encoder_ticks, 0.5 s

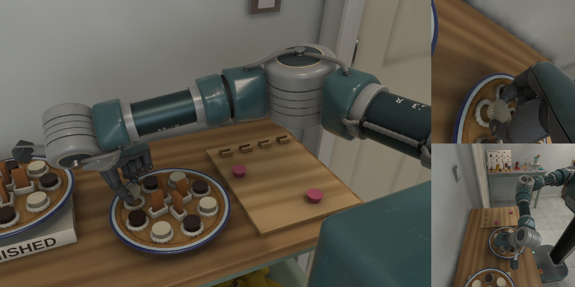R joints 90 -13 -99 68 -121 105 -76, 544 163 68, -7 -20 -98, 87 -49 4, 13, tips 15 28 124, 16 68 125, 7 45 62, -10 43 56, -22 42 51. Torso joints 672. Base. Camera 0 232 528, 76 -33 -56, -40 -92 0
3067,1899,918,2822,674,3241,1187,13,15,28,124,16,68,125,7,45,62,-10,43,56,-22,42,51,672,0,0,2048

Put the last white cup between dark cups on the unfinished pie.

3060,1899,912,2820,670,3234,1189,0,16,39,121,17,56,122,7,45,62,-11,43,56,-22,42,51,672,0,0,2048
